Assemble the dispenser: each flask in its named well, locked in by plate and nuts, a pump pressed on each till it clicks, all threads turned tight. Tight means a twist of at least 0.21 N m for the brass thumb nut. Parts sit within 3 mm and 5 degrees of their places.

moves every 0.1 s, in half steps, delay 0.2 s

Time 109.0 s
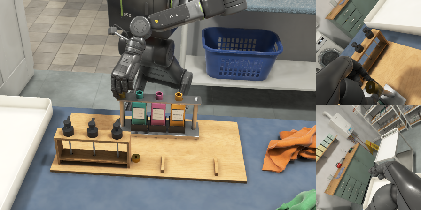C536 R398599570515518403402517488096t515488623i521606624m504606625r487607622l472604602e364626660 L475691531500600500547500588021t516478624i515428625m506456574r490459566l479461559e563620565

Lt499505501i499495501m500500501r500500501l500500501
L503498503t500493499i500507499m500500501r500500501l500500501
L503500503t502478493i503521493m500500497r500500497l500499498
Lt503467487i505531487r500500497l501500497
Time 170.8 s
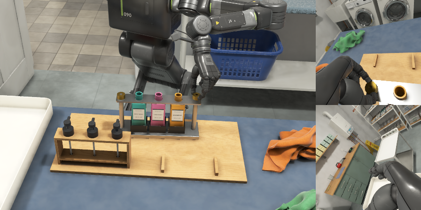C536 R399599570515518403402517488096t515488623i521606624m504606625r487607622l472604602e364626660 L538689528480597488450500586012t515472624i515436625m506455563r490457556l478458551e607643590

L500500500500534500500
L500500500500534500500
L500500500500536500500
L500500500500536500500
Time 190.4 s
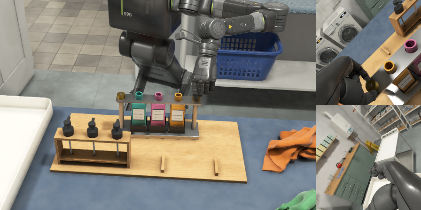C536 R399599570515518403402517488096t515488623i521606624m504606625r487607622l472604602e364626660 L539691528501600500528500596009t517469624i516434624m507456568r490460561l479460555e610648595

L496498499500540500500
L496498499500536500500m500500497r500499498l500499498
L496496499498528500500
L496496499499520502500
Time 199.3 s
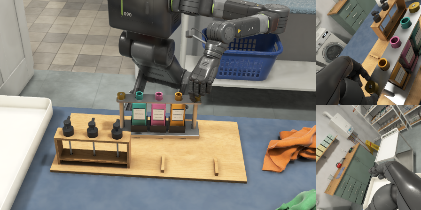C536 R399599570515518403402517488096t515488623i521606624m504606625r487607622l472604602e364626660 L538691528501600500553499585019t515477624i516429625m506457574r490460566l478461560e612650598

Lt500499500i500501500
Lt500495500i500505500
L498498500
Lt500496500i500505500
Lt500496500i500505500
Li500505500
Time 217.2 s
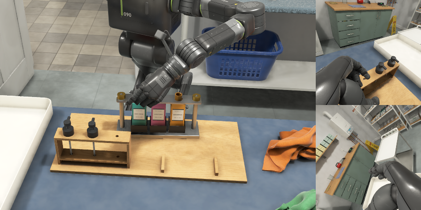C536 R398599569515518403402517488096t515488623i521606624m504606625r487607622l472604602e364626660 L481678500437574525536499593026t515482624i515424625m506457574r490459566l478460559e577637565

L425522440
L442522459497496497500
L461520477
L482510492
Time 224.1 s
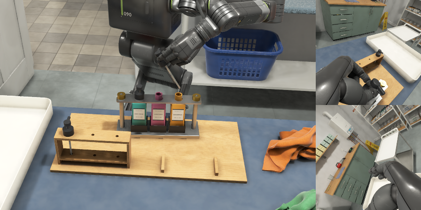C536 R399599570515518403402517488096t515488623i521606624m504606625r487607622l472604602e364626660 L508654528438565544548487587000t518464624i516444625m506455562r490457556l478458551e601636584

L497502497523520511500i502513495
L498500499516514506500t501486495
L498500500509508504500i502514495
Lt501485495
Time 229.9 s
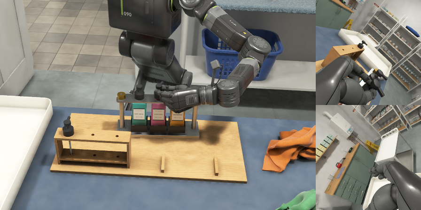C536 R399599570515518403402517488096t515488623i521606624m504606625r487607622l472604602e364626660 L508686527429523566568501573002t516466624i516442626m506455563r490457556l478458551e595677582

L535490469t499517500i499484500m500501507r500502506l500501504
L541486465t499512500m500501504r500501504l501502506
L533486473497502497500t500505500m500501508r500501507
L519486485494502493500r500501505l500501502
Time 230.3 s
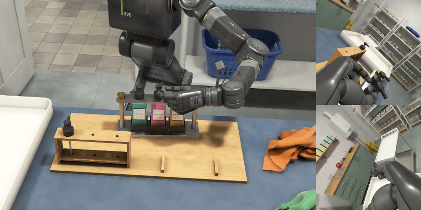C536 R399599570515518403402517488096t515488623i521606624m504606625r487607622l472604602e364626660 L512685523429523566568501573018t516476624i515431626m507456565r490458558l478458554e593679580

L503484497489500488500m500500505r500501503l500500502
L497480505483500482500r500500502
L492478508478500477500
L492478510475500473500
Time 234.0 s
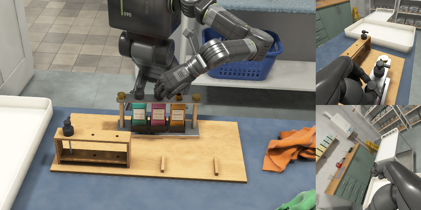C536 R398599570515518403402517488096t515488623i521606624m504606625r487607622l472604602e364626660 L507685528462582543576500565006t515470625i516442627m507457574r490460566l479461560e594667578

Lt503478493m500500497r500500497l501500497
Lt503480493i500521491m500500497r500500497
Lt504480493m500500497l500500497
Lm500500497r500500497l500500498
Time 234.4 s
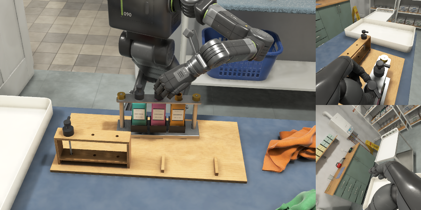C536 R399599570515518403402517488096t515488623i521606624m504606625r487607622l472604602e364626660 L507685528463582544576500565003t514469624i517444625m507456570r490460563l480461556e594667578

L500500502502490500500
L500500502504480499500t504479493m500500497r500500497l500499498
L500498502504472499500
L502498501504470501500t505479493m500500497r499499498l500499498
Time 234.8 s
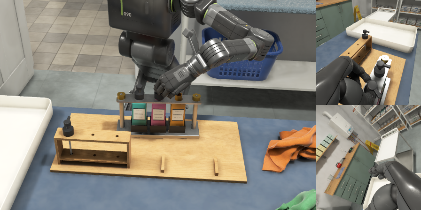C536 R398599569515518403402517488096t515488623i521606624m504606625r487607622l472604602e364626660 L507685528461581543573499568003t514468624i518444626m507456567r491460560l479461554e595667578

L502498501504470501500
L502498501504470501500t505484495i501516493m500499498r500499499l500499499
L501498504504472501500t504491498i500509497r500499499
L501498504504472501500m500499499l500499499
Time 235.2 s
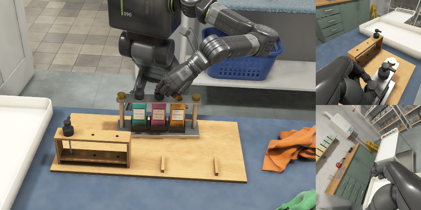C536 R399599570515518403402517488096t515488623i521606624m504606625r487607622l472604602e364626660 L507685528453580537557497582003t515469624i518444626m507456564r490459557l479460552e599665582

L501500504504470499500i501508497r500499499
L501498504506470499500t502489497r500499499
L500498502504480499500t502488497i501509497
Lt502487496i502512496
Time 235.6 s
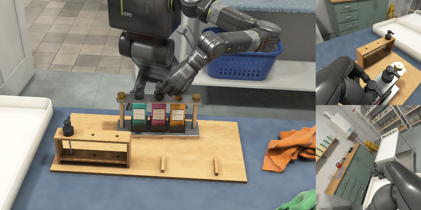C536 R399599570515518403402517488096t515488623i521606624m504606625r487607622l472604602e364626660 L507685528446579528539494592005t516469624i516444625m507455563r490458556l478458551e603662585

Lr499499500
Lt502487496
hold
L500498502500502502500
L500498502499504502500
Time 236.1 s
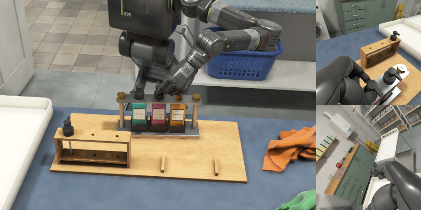C536 R399599570515518403402517488096t515488623i521606624m504606625r487607622l472604602e364626660 L507685528444579526533493594005t516469624i516444626m507455563r490457556l478458551e604662586

L500498502495506505500
L501498504494510508500
L502498501492510510500
L502498501494508508500
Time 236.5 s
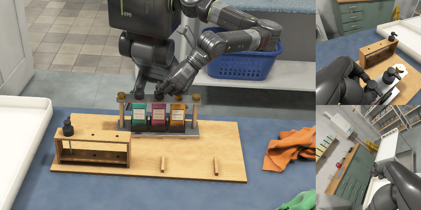C536 R399599570515518403402517488096t515488623i521606624m504606625r487607622l472604602e364626660 L507685528443578526537496593005t516469624i516443626m507455563r489457556l478458551e604662587

L500498502495506505500
Lt501490497i502510497
hold
hold
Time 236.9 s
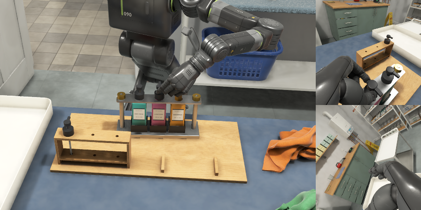C536 R399599570515518403402517488096t515488623i521606624m504606625r487607622l472604602e364626660 L508685528440576527542501591005t516469624i516443626m507455563r489457556l478458551e605661588

L498502500502502500500i501509497
L498506500501504498500
L498512500
L499518502t501488497i502512496
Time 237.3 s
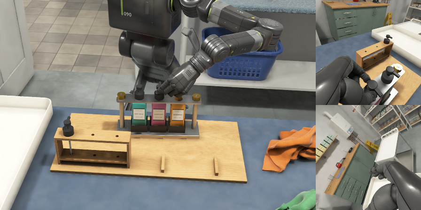C536 R399599570515518403402517488096t515488623i521606624m504606625r487607622l472604602e364626660 L508685528441576528543501590005t516469624i516443626m507455563r489457556l478458551e605662588

L499524502t500486496i502514495
L499528502501502498500t499484495i502516494
L499528502t499482494i502517493
Lt499480493i503520491
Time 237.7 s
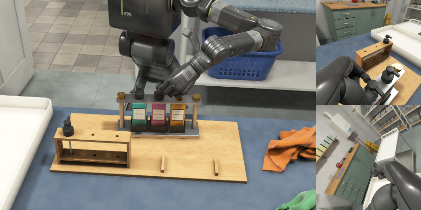C536 R399599570515518403402517488096t515488623i521606624m504606625r487607622l472604602e364626660 L508686528440576527543502590005t518469624i517444626m507455563r489457556l478458551e605662588

L499522502t500479493i504521491
L499516502t500478493
L499512502
L499506504
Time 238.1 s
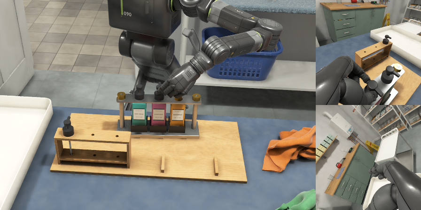C536 R398599570515518403402517488096t515488623i521606624m504606625r487607622l472604602e364626660 L507686528440576527544502590005t517469624i516444625m507455562r489457556l478458551e605662588

hold
hold
hold
L500506502t500484495i503517494
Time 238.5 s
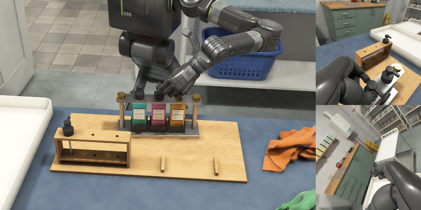C536 R399599570515518403402517488096t515488623i521606624m504606625r487607622l472604602e364626660 L508686528441576528544501590005t516469624i516444626m507455562r489457556l478458551e605662588

L500504502t500494498i501506498
Lt500501500i500499500
L499502502i500498500
Lt500502500i499497500
L500498502t500502500i499497500
L508488498t500505500i498492500m500500502r500501501l500501501
L519476493t500510500i499483500r500500503
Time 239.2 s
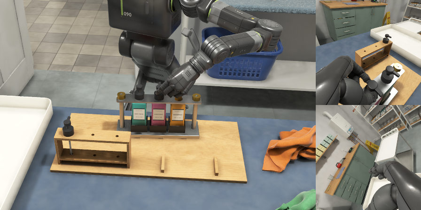C536 R399599570515518403402517488096t515488623i521606624m504606625r487607622l472604602e364626660 L508686528441576528544501590007t516471625i516443626m507455562r489457556l478458551e605662587

L532462486t499511500i499482500m500501507r500502506l500501504
L535454483t499507500i500489500m500501504r500501504l501501503
L523456478t499502500i500497500m500501508r501503504l501501506
L500462473r501502504
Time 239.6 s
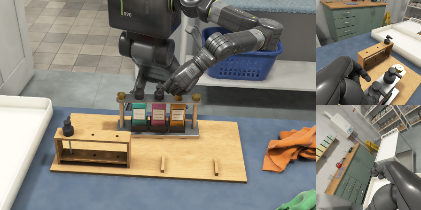C536 R399599570515518403402517488096t515488623i521606624m504606625r487607622l472604602e364626660 L511682526442576528544500590023t516480625i515428626m507456565r490458559l478459552e605661588

L464476464500498498500m499500505l500501504e459510452
L435484454499496496500r500500502l500500502
L413490449499494494500
L405496449496494493500r499499501
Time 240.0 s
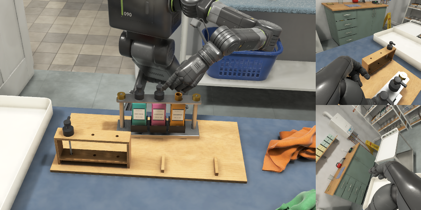C536 R399599570515518403402517488096t515488623i521606624m504606625r487607622l472604602e364626660 L512675520442576528544500590027t515482625i515424626m507457573r491461564l479461558e601662583

L401500450496494493500
L402502452496494493500
L400504453496492493500
L400506455496492493500
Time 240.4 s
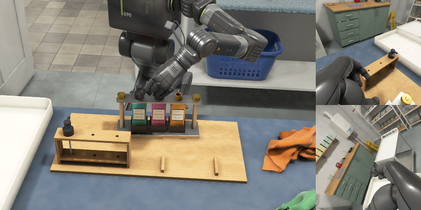C536 R398599569515518403402517488096t515488623i521606624m504606625r487607622l472604602e364626660 L491674508445580525540499592027t515482625i515424626m506457574r490460566l478461559e579665566

L401510457496492493500
L403510456496494493500
L403514456496494493500
L401516459495492495500e394480481
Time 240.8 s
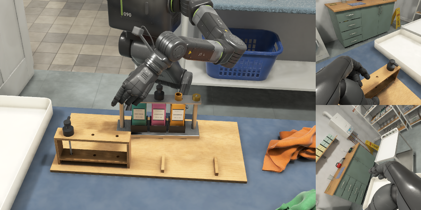C536 R398599569514518403402517488096t515488623i521606624m504606625r487607622l472604602e364626660 L470676498448583521536499593027t515482625i515424626m506457574r490460566l478461559e558664558

L406518463495492495500
L418520469497494495500
L439522480
L463518491
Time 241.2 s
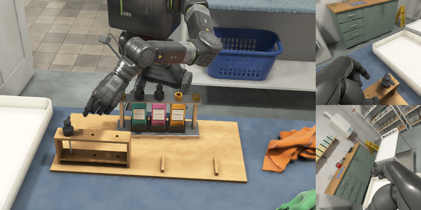C536 R398599570515518403402517488096t515488623i521606624m504606625r487607622l472604602e364625660 L453679491451585518533499594027t515482625i515424626m506457574r490460566l478461559e542660556

L484510496
hold
hold
hold
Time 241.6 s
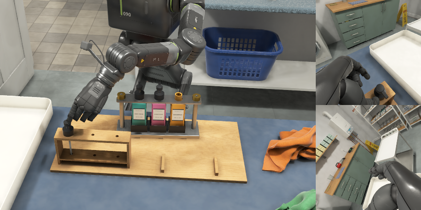C536 R398599570515518403402517488096t515488623i521606624m504606625r487607622l472604602e364625660 L443683488452586517532499595027t515482625i515424626m506457574r490460566l478461559e531659556

L502500501
hold
hold
L504498501
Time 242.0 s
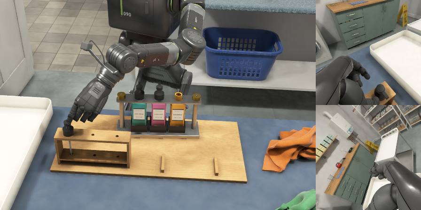C536 R398599570515518403402517488096t515488623i521606624m504606625r487607622l472604602e364625660 L444683488452586517531499595027t515482625i515424626m506457574r490460566l478461559e531660556

hold
L504498501
hold
hold
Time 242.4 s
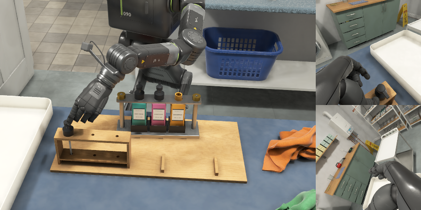C536 R398599570515518403402517488096t515488623i521606624m504606625r487607622l472604602e364625660 L444683488452586517531499595027t515482625i515424626m506457574r490460566l478461559e531660556

hold
L489518507498500500500t500495500i500506500
L478536510
L472544511t500495500i500506500
L478534510499498502500t500495500i500506500
L485526508t500495500i500506500
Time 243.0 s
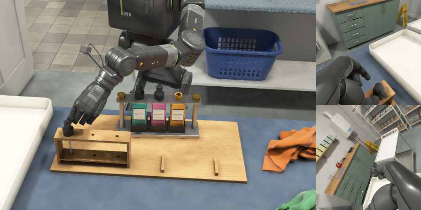C536 R398599570515518403402517488096t515488623i521606624m504606625r487607622l472604602e364625660 L442687489452586516532500595022t515479625i515428626m506457574r490460566l478461559e530662557

L493516506t500495500i500506500
L497506503500500500500t500495500i500507500
Lt500495500i501507500
Lt500495500i501507500
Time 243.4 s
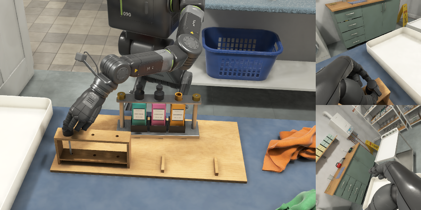C536 R398599570515518403402517488096t515488623i521606624m504606625r487607622l472604602e364625660 L438693490451586515531501595012t515473625i515435626m506457574r490460566l478461559e528665557

Lt500495500i501507500
Lt500496499i500505499
Lt501488496i502513495m500500498r500500498l501500499
Lt502480493i503520491m501500497r500500497l501500497
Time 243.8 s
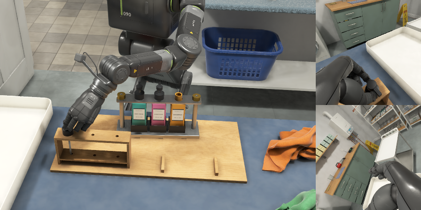C536 R398599570515518403402517488096t515488623i521606624m504606625r487607622l472604602e364625660 L438693490451586515531501595006t515469625i516441627m506456574r490460566l478461559e528665557

Lt502478491i504521490
Lt502477492i504521491m500500497r500500497
Lt502478492m500500497r500500497l501500498
Lm500500497l501500498
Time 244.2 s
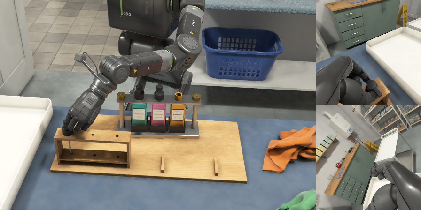C536 R398599570515518403402517488096t515488623i521606624m504606625r487607622l472604602e364625660 L438693490451586515531501595003t515468624i516443625m507456572r490460563l479461557e528665557

Lm500500497r500500497l500500498
Lm500500497l500500498
L502496501m500500497r500499497l500500498
hold
Lt503478492m500500497l500499498
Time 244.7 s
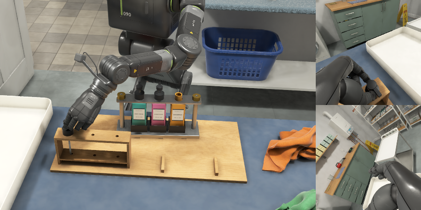C536 R398599570515518403402517488096t515488623i521606624m504606625r487607622l472604602e364625660 L438693490451586515531501595003t515468624i516443625m506456567r490460559l479460554e528665557

hold
Lm500499498r500499499
hold
L503488503m500499499r500499499l500499499
L503472503
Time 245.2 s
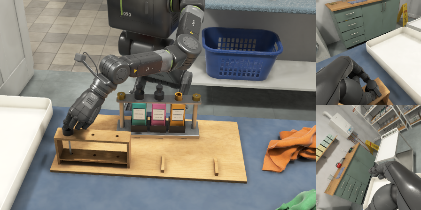C536 R398599570515518403402517488096t515488623i521606624m504606625r487607622l472604602e364625660 L438693490451586515531501595003t515468624i516443625m507456563r490459557l478459552e528665557

L502448501
L500424502r499498499
L500408502
L502402501e485442498
